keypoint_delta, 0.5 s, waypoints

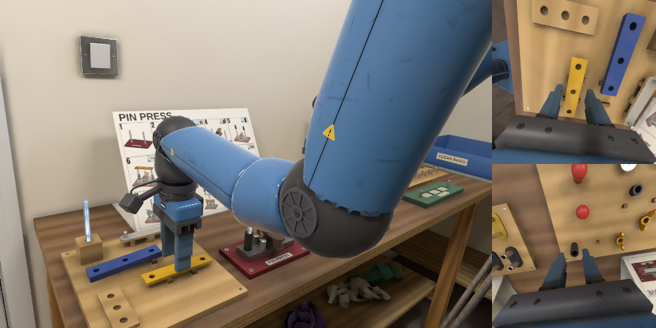R 241 324 967, -1 100 0, -79 0 -61, 32. L -104 351 528, 0 100 0, -61 0 79, 44. Base. Camera 1204, 2 30 96, 100 -7 0

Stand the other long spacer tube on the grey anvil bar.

R498531500476499481527500520 L500500500 B500500500
